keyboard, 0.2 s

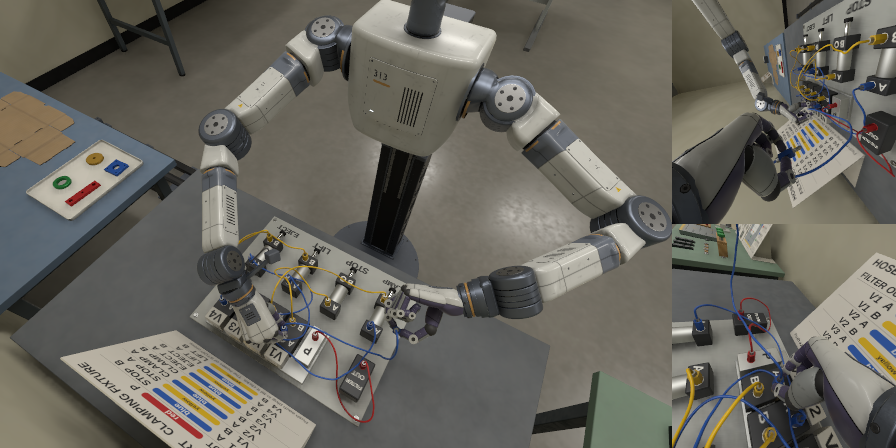R -98 813 259, 33 94 10, 34 -2 -94, 2, tips 17 33 124, 16 56 126, 7 45 63, -11 43 55, -22 42 51. L 128 641 201, -61 53 -58, 69 0 -72, 3, tips 18 -33 107, 18 -56 109, 7 -45 62, -10 -43 55, -22 -42 50. Base. Camera 897, 3 82 57, 100 -3 0

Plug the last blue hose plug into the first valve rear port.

R> a2 s6 x2 L> x3
